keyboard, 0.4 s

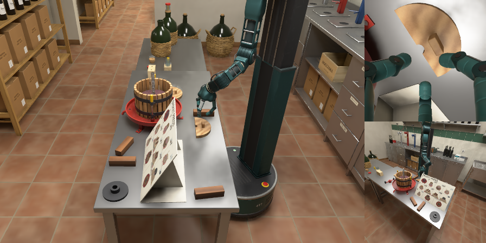R 127 872 1361, -19 98 0, 51 10 -86, 44, tips 0 -30 153, 26 15 152, -26 15 152. Base. Camera 982, 1 57 82, 100 -2 0

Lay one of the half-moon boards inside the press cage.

> f45
